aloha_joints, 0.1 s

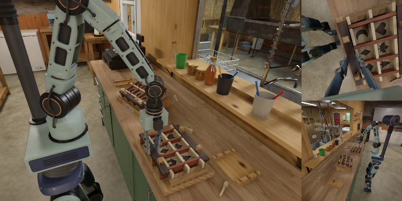R joints 37 14 10 132 -4 34 -113, 335 -162 97, 0 0 -100, 100 -1 0, 28. Torso joints 443. Base. Camera 78 -686 650, 37 79 -49, 91 -41 2
[0.641, 0.253, 0.168, 2.300, -0.074, 0.595, -1.973, 0.20, 0.443, 0.000, 0.000, 0.000]

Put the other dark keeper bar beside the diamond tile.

[0.632, 0.256, 0.164, 2.295, -0.084, 0.603, -1.959, 0.28, 0.443, 0.000, 0.000, 0.000]
